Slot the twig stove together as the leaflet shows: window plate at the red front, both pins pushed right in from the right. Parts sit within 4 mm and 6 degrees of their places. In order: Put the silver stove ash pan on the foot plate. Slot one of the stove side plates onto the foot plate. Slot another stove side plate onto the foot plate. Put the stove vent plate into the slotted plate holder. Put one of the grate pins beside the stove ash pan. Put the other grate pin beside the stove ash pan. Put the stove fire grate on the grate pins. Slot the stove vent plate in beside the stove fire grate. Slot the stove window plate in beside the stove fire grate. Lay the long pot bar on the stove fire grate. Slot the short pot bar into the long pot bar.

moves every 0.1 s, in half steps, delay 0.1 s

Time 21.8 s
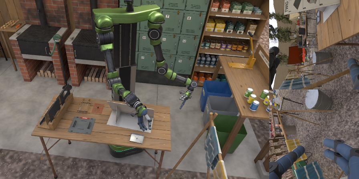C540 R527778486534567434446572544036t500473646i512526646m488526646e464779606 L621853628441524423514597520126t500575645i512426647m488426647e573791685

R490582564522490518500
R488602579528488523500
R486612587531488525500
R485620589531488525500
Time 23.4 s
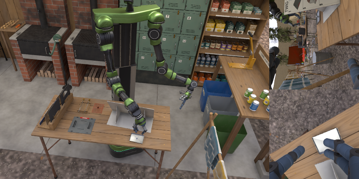C540 R520850536500600493414503551036t500473646i512526646m488526646e461787623 L621853628441524423514597520126t500575645i512426647m488426647e573791685

R488622576520492517500
R490602561513494510500
R493578544
R494546526
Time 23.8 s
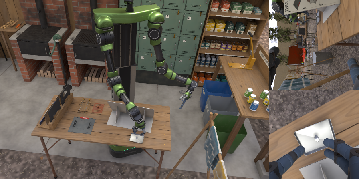C540 R519868547491600504412490546036t500473646i512526646m488526646e462787623 L621853628441524423514597520126t500575645i512426647m488426647e573791685

R495522513502500501500
hold
hold
R499500502
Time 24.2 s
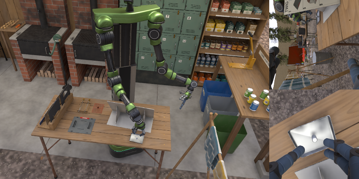C540 R518873549491599505412489546036t500473646i512526646m488526646e462787623 L621853628441524423514597520126t500575645i512426647m488426647e573791685

hold
R499500502t500505500i500496500m500496500
R497510501
R496522502t500506500i500495500m500495500
R496536502t500506500i500495500m500495500
R496546502498500499500t500505500i500496500m500496500
